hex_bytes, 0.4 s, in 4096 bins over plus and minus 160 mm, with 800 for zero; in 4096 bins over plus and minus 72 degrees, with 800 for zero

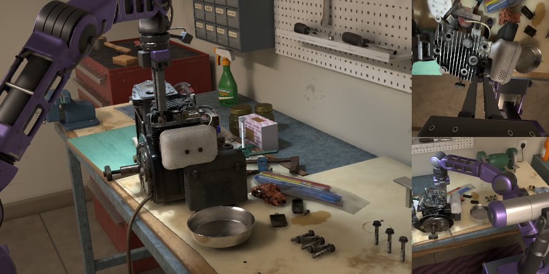R -137 404 1441, -1 100 0, 40 0 -92, 12. Camera 663, -2 32 95, 100 7 0

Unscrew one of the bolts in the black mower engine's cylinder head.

7FE8057FE7FC7FC86EFFF
